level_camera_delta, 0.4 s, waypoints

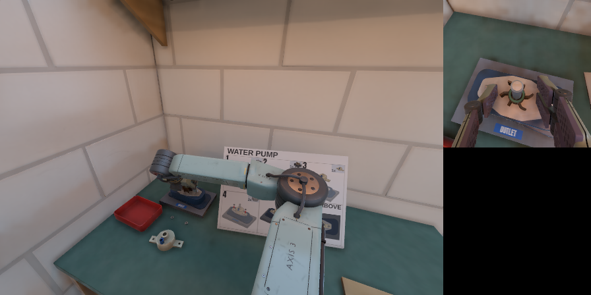R -144 458 571, 9 80 60, 99 0 -14, 56. Base. Camera 544, 0 44 90, 100 0 0

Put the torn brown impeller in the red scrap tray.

R500500500500500500460 B500500500
